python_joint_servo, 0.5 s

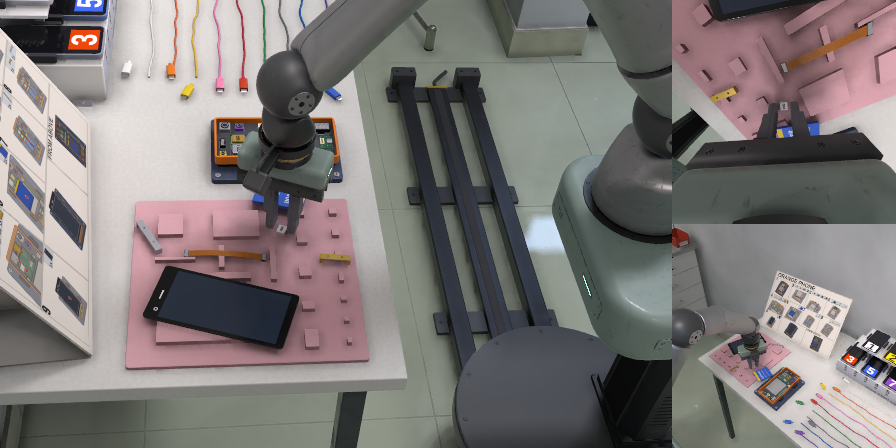R joints 11 33 20 102 -15 48 -51, 555 44 20, 0 0 -100, 92 -38 0, 18. Torso joints 414. Camera 645 898 918, -13 -68 -72, -99 10 8
arm.servo_j([0.184, 0.574, 0.354, 1.783, -0.261, 0.830, -0.883])
arm.gripper.move(0.018)
torso.move(0.414)

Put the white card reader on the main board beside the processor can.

arm.servo_j([0.181, 0.584, 0.350, 1.787, -0.265, 0.817, -0.879])
